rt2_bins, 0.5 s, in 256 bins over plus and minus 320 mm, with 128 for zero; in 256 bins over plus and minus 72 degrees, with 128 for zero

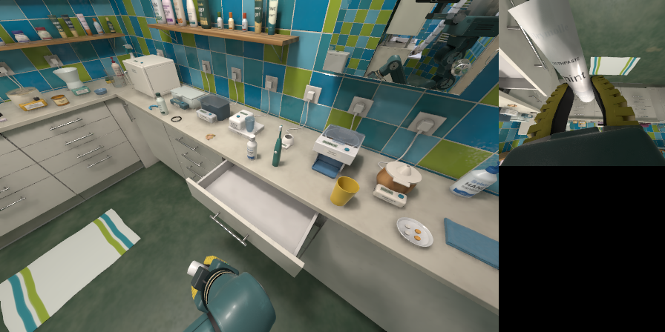R 414 24 938, 51 25 -82, -65 74 -18, 30. Base. Head -25 45. Camera 274 -34 1423, 64 -30 -71, -42 -91 0

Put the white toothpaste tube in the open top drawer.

0 128 128 116 128 128 128 189 128 128 128 128 128
